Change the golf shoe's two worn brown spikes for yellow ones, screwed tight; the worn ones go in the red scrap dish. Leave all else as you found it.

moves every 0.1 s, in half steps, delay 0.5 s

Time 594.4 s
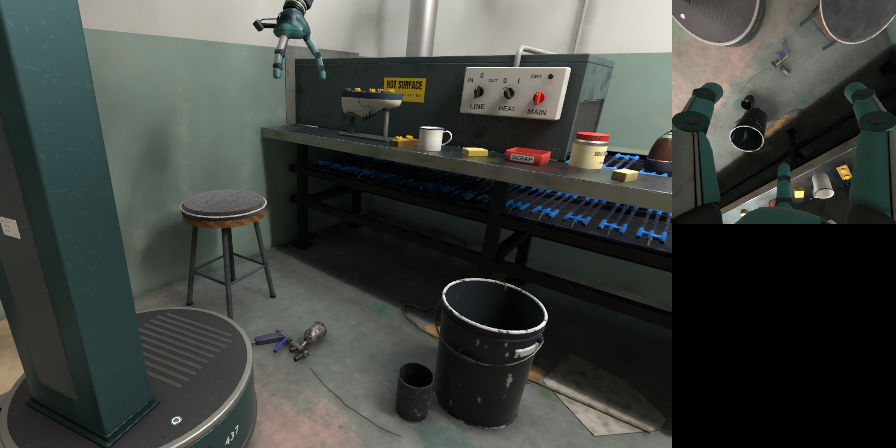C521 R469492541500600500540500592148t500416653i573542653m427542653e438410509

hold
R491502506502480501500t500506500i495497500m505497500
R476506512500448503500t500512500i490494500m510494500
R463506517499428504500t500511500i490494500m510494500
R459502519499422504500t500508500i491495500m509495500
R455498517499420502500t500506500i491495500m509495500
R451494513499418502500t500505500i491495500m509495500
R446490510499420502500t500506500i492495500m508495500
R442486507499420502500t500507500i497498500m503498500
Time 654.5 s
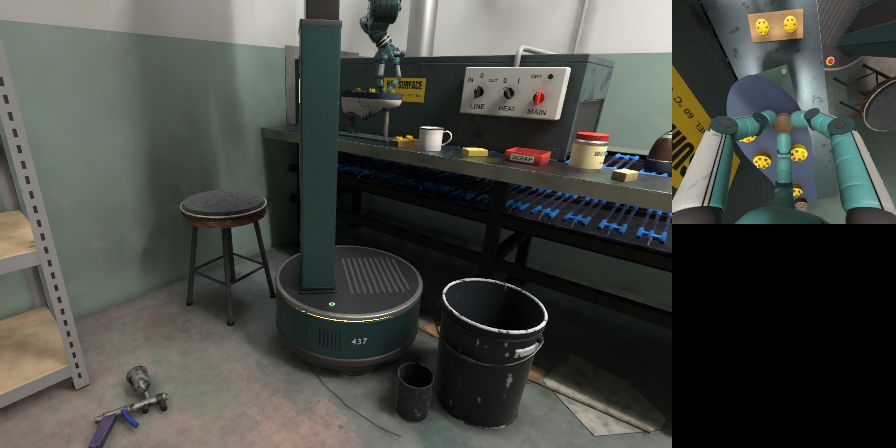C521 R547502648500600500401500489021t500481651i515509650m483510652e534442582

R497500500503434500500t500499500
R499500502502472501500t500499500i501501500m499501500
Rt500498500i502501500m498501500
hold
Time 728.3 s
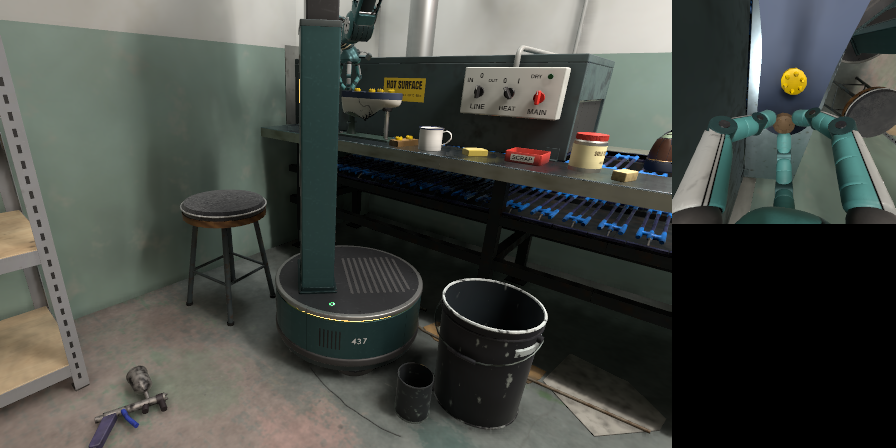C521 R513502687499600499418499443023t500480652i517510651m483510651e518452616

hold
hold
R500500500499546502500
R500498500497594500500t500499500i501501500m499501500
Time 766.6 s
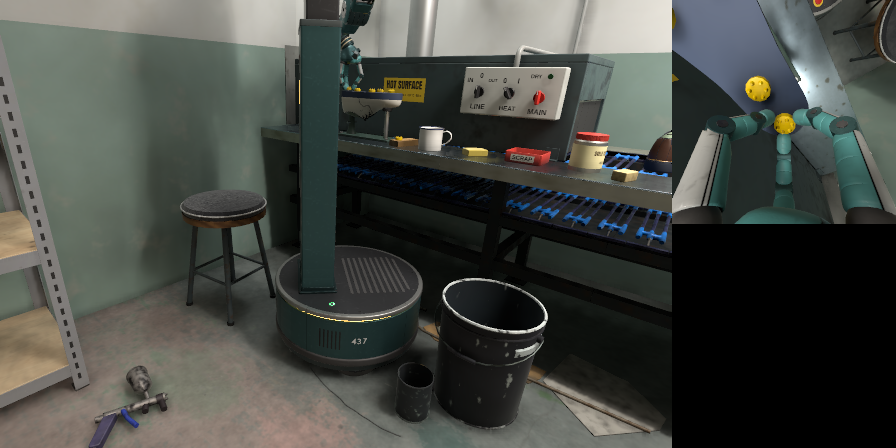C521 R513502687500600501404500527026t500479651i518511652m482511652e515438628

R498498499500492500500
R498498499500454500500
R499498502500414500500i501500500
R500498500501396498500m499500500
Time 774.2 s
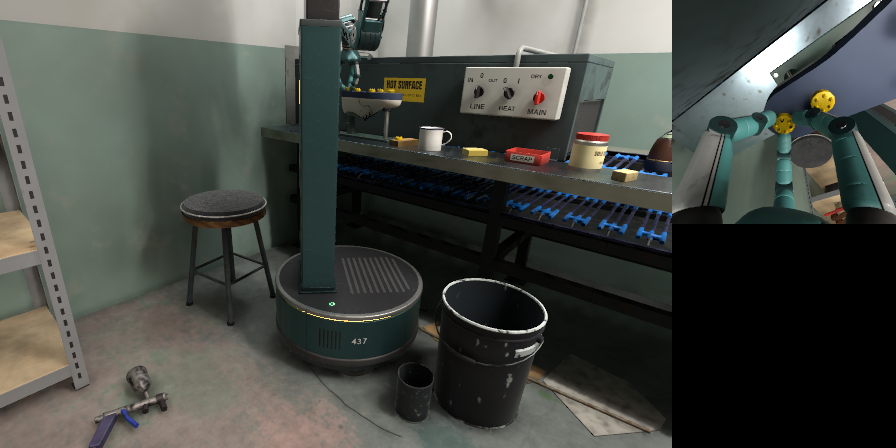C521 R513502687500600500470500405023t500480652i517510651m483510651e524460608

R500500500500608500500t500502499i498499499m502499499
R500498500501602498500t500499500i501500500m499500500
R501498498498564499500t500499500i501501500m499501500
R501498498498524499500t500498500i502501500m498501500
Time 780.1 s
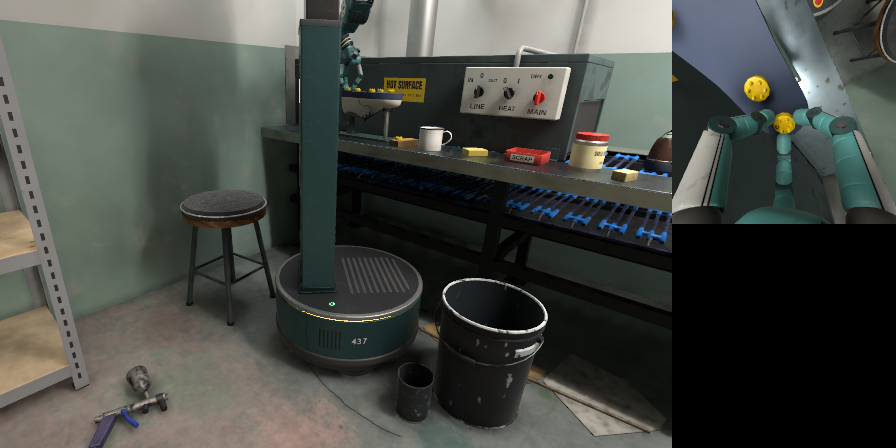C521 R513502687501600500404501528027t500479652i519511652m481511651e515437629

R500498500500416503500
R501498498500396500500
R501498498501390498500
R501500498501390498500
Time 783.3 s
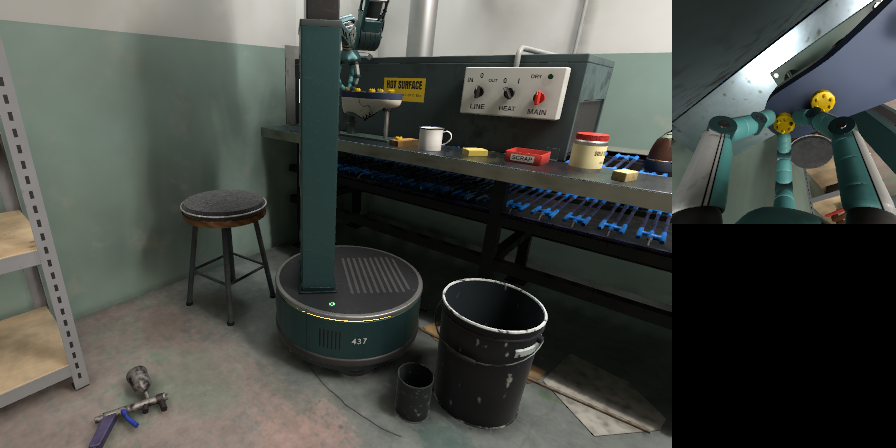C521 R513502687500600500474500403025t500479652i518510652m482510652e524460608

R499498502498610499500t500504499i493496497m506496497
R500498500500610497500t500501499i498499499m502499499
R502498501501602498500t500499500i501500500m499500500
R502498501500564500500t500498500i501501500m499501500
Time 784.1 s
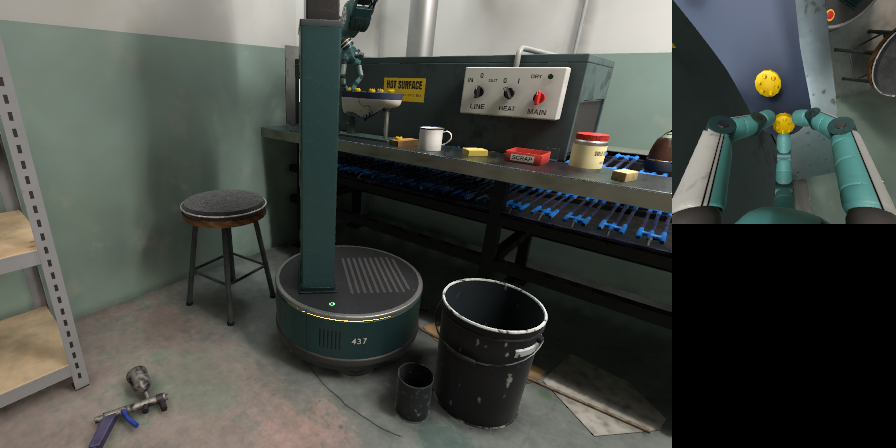C521 R513502687500600500400500510024t500479651i517510652m483510652e516443624

R497500500499454502500
R498498499499414502500
R500498497500394500500
R501498498501390498500t500500499
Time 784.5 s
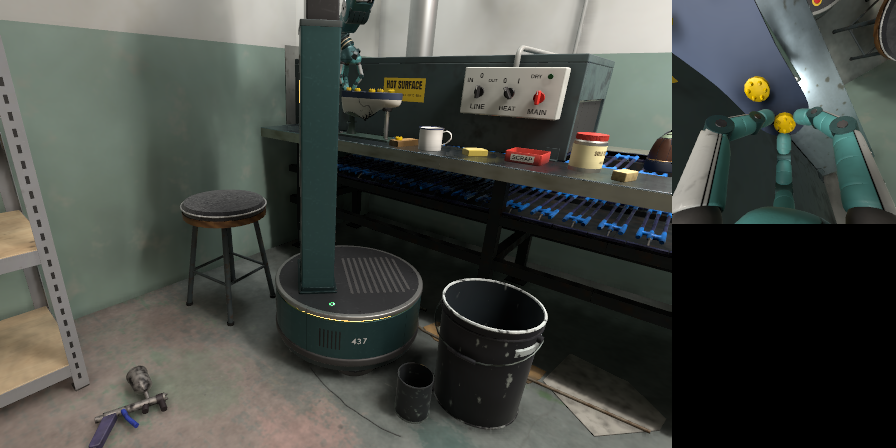C521 R513502687500600500404500529028t500478651i519511652m481511652e515437629

R501500498501390498500
R501500498502392501500t500500501i498499500m501500501
R501502498502392501500t500499501i498499499m501500500
R503504500500398500500t500503500i494496498m505497498
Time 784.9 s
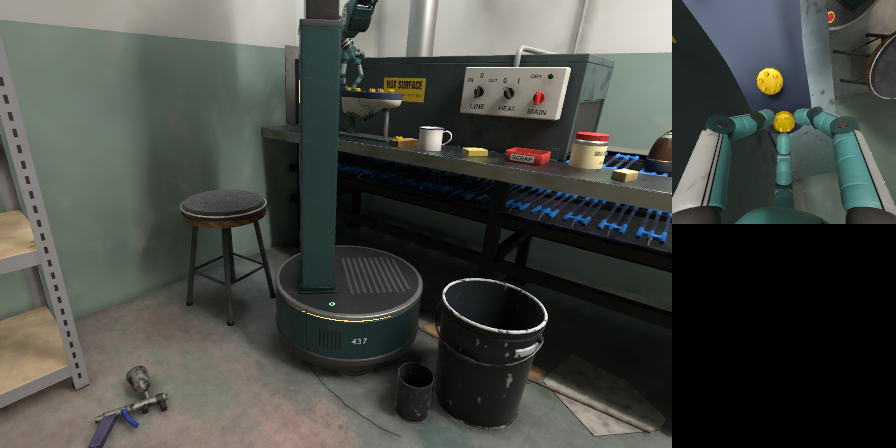C521 R513502687499600500401499487027t500478652i519511652m481511652e516444624

R503504500501436498500t500506497i490494495m509495495
R502502501502484501500t500506497m509495495
R500500500500540500500t500504499i493496497m507496497
R500500500498586499500t500502500i495497498m505497499
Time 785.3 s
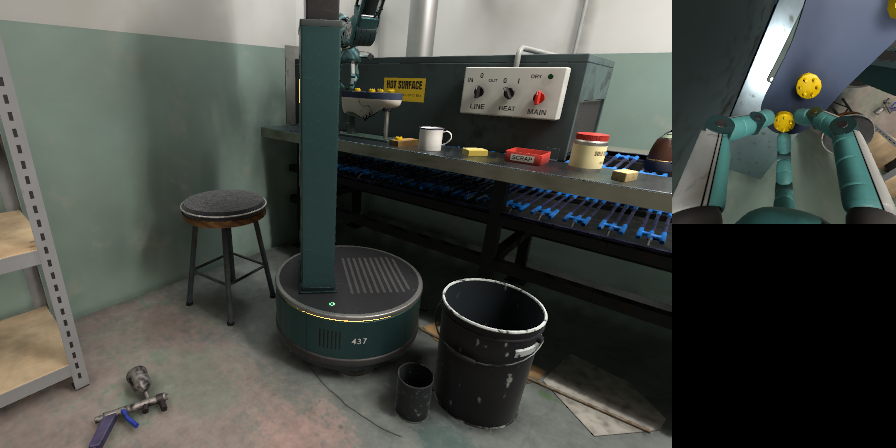C521 R513501687499600500440499420027t500478652i519511652m481511652e520456612

R499500502500606500500t500502499m505497498
R499500502500610500500t500504498i493496497m506496497
R500500500498610499500i492496496m507496496
R500500500498610499500i493496497m506497497
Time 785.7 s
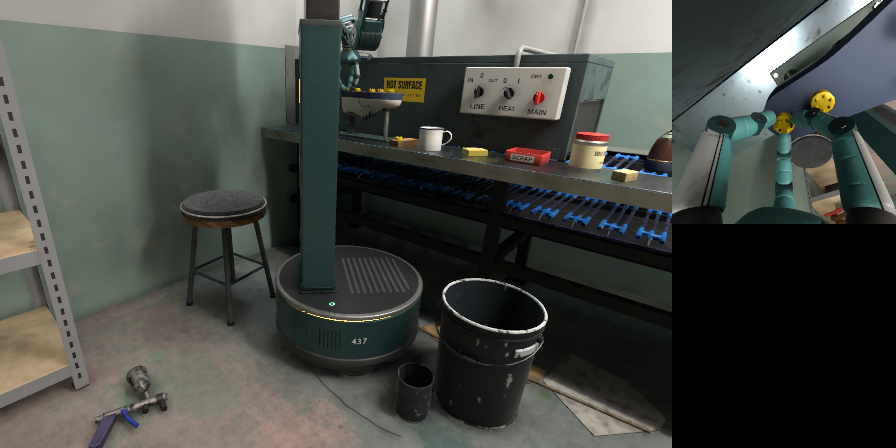C521 R513502687499600500470500405023t500480651i517510651m483510651e524460608

R500500500498610499500t500501499i498499499m502499499
R502500501498594499500t500499500i501500500m499500500
R502498501500520500500t500498500i501501500m499501500
R500498500500440500500i501501500m499501500
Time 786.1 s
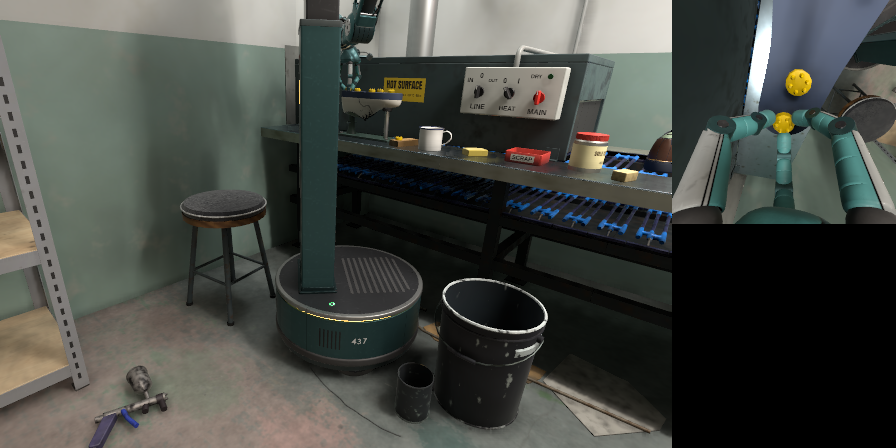C521 R513502687499600500412499452023t500480651i517510651m483510651e519453615

R498498499500398500500
R501496498500390500500
R501498498502390501500
R501502498502392501500t500500501i499500501m500500501
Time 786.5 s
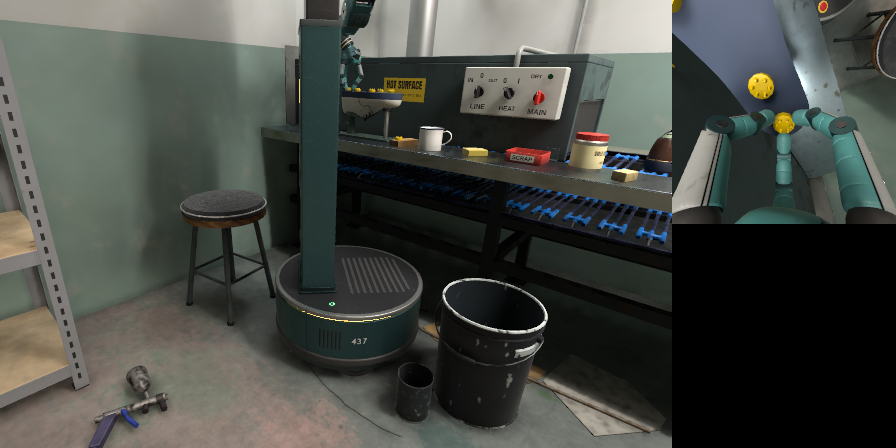C521 R513502687500600500402500519025t500479651i518510652m482510651e515440627

R503504500502392501500t500502501i498499501m501499501
R503504500503398500500
R502502501503436500500t500500499i498499499m501499500
R500500500500484500500t500502499i494496497m505497498
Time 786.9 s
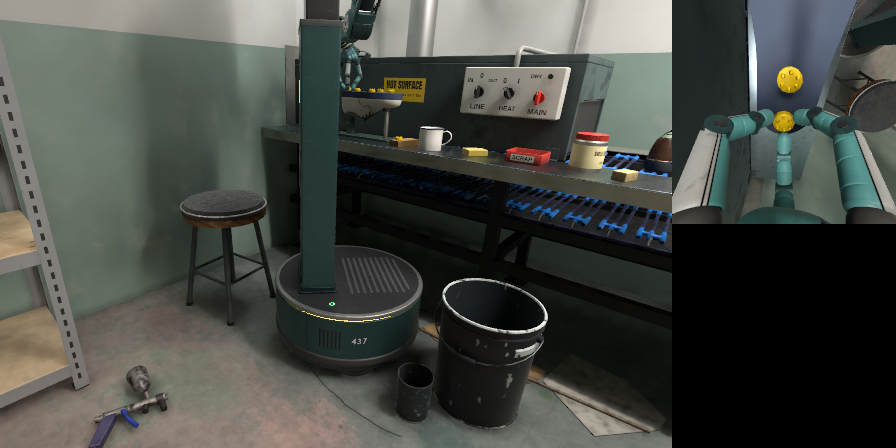C521 R513501687499600499409499458027t500477651i519511652m482511651e517450618

R500500500498540499500t500506497i490494494m509495495
R500500500498584499500t500504499i493496497m506496497
R500500500500606500500
R500498500500610500500i493496497m506496497
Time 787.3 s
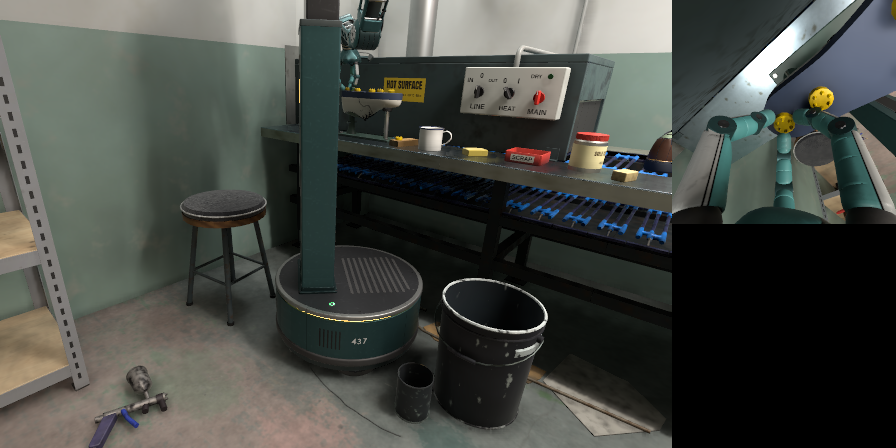C521 R513502687500600500471500404026t500479652i518510653m482510652e523459608

R500498500498610499500t500505498i492495496m507496496
R500500503498610499500t500504498i494496497m506497497
R499500502498610499500t500501499i498499499m502499499
R500498500501602498500t500499500i501500500m499500500
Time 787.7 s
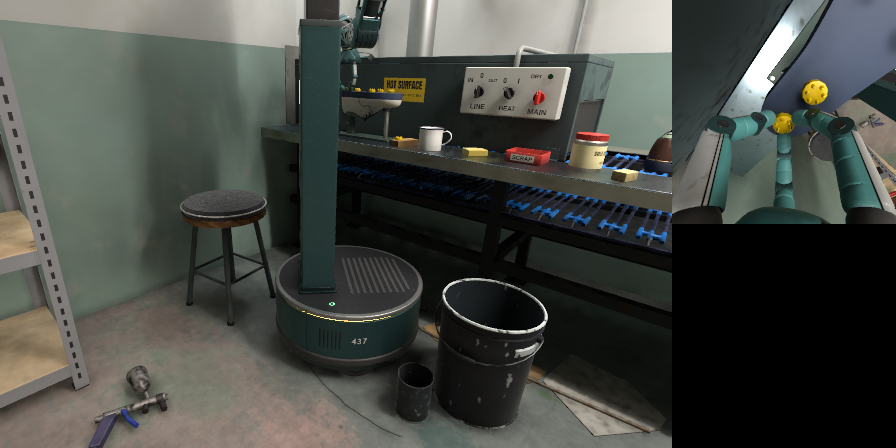C521 R513502687500600499447499415023t500480651i517510652m483510651e522458610

R503498500501564498500t500499500i501501500m499501500
R503498500500524500500t500498500i502501500m498501500
hold
Rt500499500
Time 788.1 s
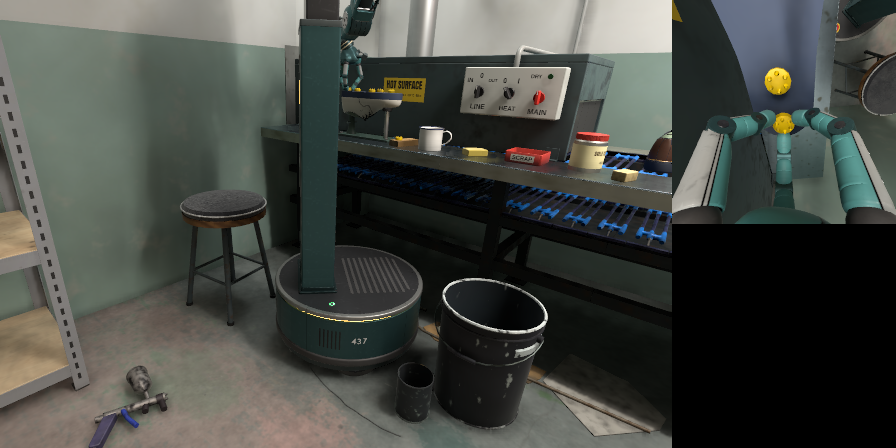C521 R513502687499600500400499490023t500480651i517510652m483510651e516447621

R499500502500492500500i501501500
R499500502500454500500t500499501i502501500m499501501
R497498500499414502500m498501501
R500498497500394500500t500499501
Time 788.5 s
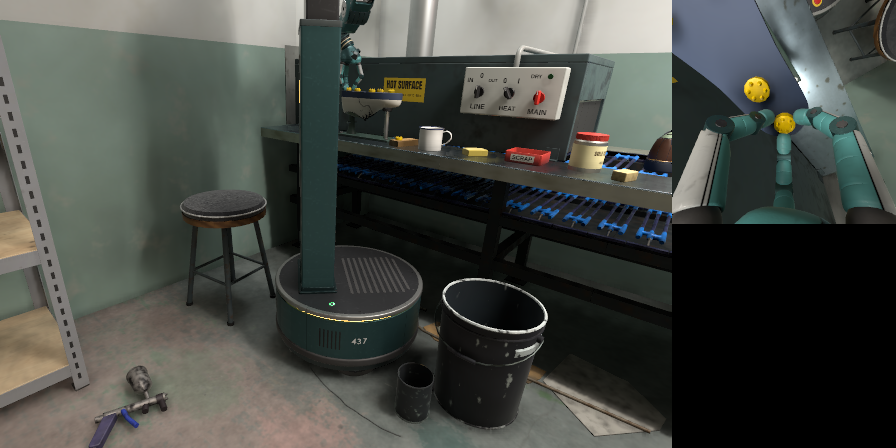C521 R513502687500600500404500529027t500478651i519511652m481511652e515437629

R501496498502392501500
R501500498500392500500
R501502498501390498500t500503500i498499500m502499500
R501504498502390501500t500505500i496498500m504498500
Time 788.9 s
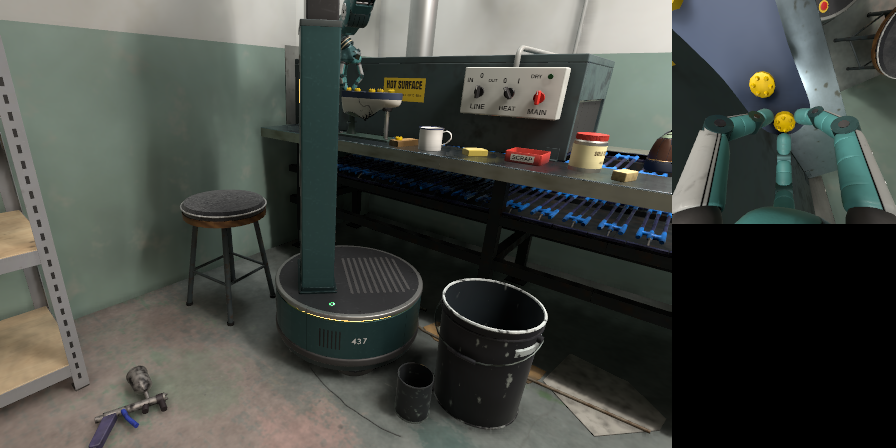C521 R513502687499600500400499507030t500476652i520512652m480511652e515440627

R501504498502398501500t500504500
R503502500503436500500t500503499i497498499m504498498
R500500500501484498500t500505497i493496496m507496496
R500500500498542499500t500507497i492495496m509495496
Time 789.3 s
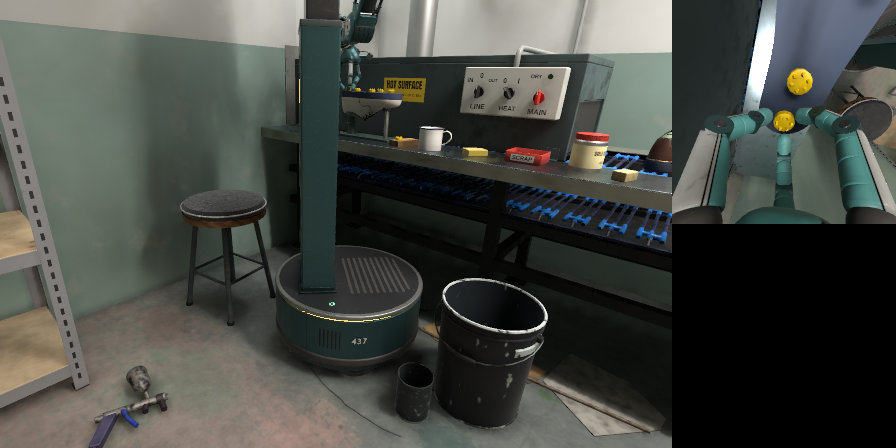C521 R513501687499600499426499433032t500476652i521512652m479512652e519453615

R500500500499586502500
R500500500500606500500t500505499i495497498m506496498
R500498500500610500500t500505498i493496497m507496497
R498498499498610499500t500506497i492495496m508495496
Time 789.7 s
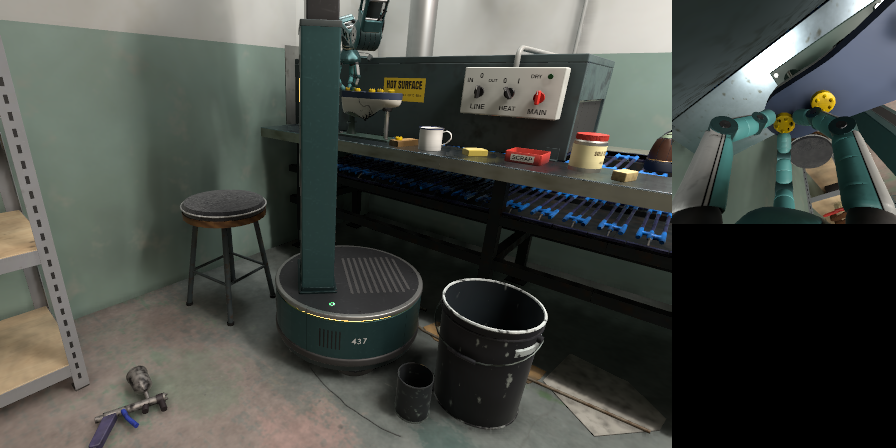C521 R513502687500600500474500403025t500480653i518511652m482510652e524460608

R500500500498610499500t500505498i494496497m507496497
R499500502498608499500t500502499i498499499m502499499
R500498500498594499500t500499500i501500500m499500500
R500496500500520500500t500499500i501501500m499501500
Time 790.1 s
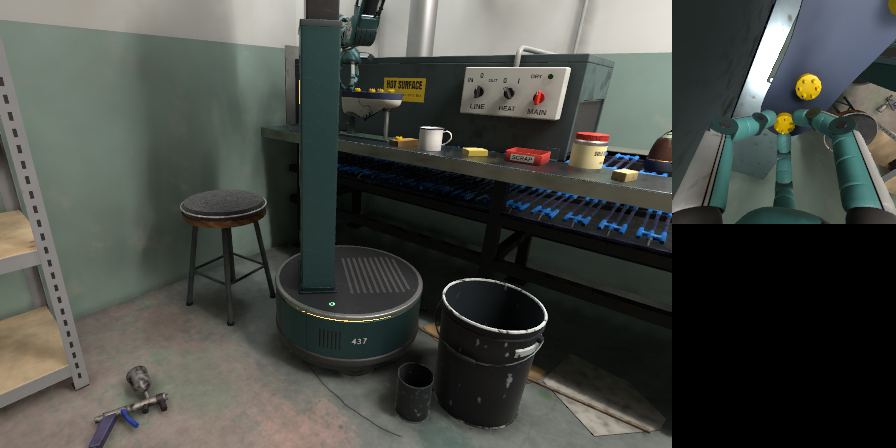C521 R513502687499600500424499435023t500481652i517510652m483510652e520456612

R500496500500440500500t500498500i502501500m498501500
R498498499500398500500t500498500i502501500m498501500
R500498497502390501500t500498500m498501500
R501498498502390501500t500498500m498501500
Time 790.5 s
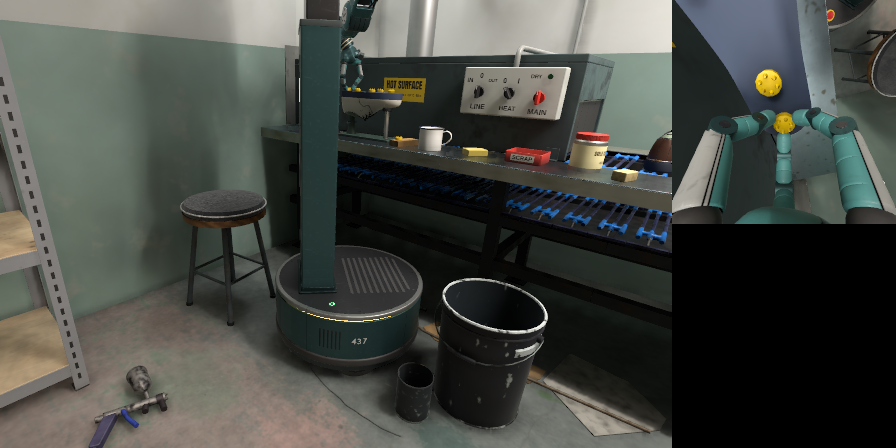C521 R513502687499600500400499509024t500480652i518510652m483510652e516443624

R503500500500392500500t500502501i499499501m502499501
R503504500501392498500t500504501i497498501
R502506501503398500500t500504500
R500502500502436501500t500504498i495497498m505497498
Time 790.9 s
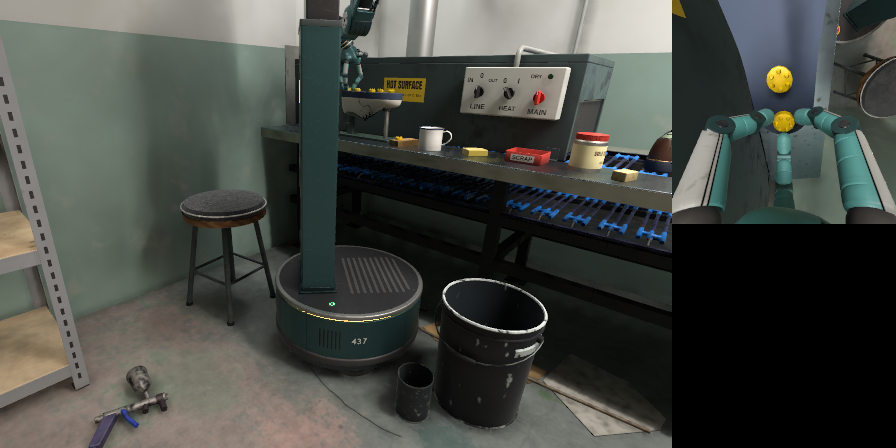C521 R512501687499600499405499468029t500477652i520511652m481511652e516447621

R501500498500484500500t500501499i498499499m501499499
R500500500500540500500
R500500500500584500500t500501500i498499500
R500500500500606500500i498499499m502499499
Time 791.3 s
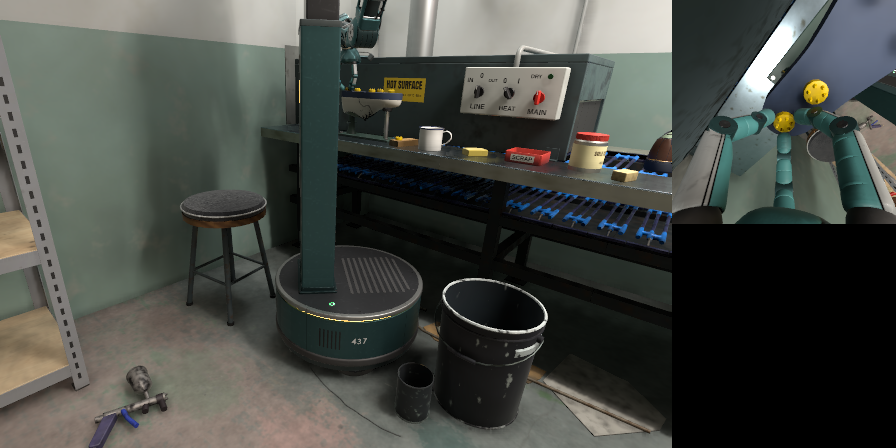C521 R513502687500600499457500410026t500479653i519511653m482511653e522457610

R500500500498610499500t500504498i494497497m506497497
R498500499498610499500t500508496i490494495m510494495
R500500500498610499500t500506498i492496497m508496497
R499498502498610499500t500501500i498499500m502499500
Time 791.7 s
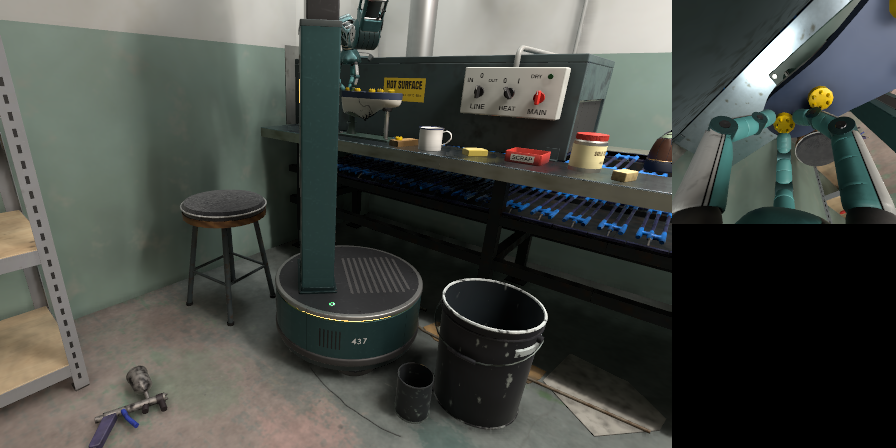C521 R513502687500600500463500407025t500480652i518510652m482510653e523459609

R500498500498602499500t500499501i501501501m499501501
R500498500500564500500t500498500i502501500m498501500
R501500498500524500500t500498500i502501500m497502500
Rt500497500i503501500m497502500
